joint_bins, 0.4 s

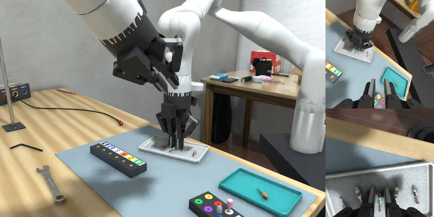R joints -20 59 -70 97 60 69 169, 513 -193 29, 0 0 -100, -82 58 0, 15. L joints 8 53 -12 41 -34 105 78, 550 28 246, -47 -56 -68, -88 27 39, 15. Camera 558 489 333, -1 -96 -29, -100 1 0

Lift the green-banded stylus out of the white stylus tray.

128 128 128 128 128 128 128 0 128 128 128 128 128 128 128 44
